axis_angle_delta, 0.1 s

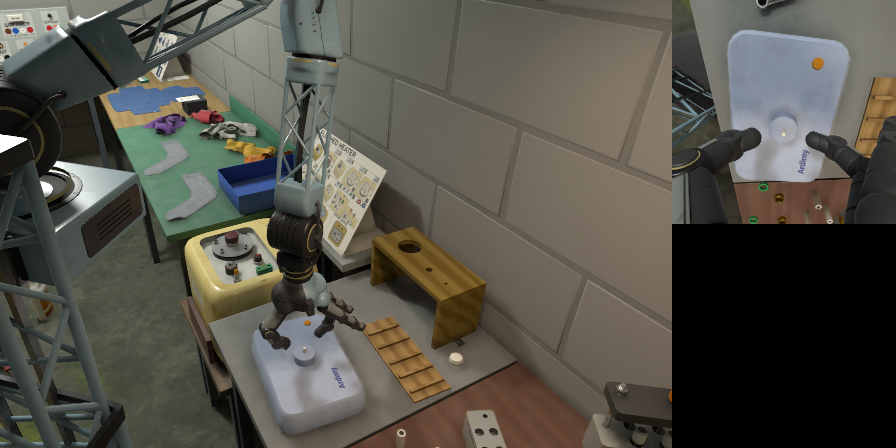R 295 -398 109, 3 -1 -100, 61 -79 3, 55, tips 0 -41 163, 30 125 157, 0 38 166, -30 125 157. Camera -456 -644 878, 83 19 -52, 23 -97 0

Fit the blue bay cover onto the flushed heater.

position: -0.9 -0.5 -0.9; rotation: -0.08 0.24 -0.97 1.8; gripper: 5.5; thumb: 0.0 0.0 0.0; index: 0.0 -0.1 0.0; middle: 0.0 0.0 0.0; ring: 0.0 0.0 0.0
